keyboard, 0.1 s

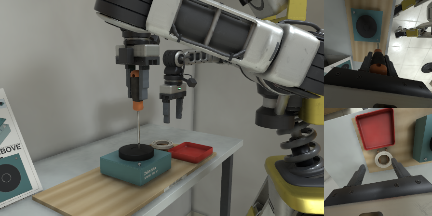R 40 234 1011, 0 100 0, -54 0 -84, 75. L -61 106 719, 0 100 0, 73 0 -68, 33. Base. Camera 368, 0 19 98, 100 0 0

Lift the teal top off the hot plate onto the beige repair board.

R> a10 s18 q4 z6 L> r4 s21 e10 x10
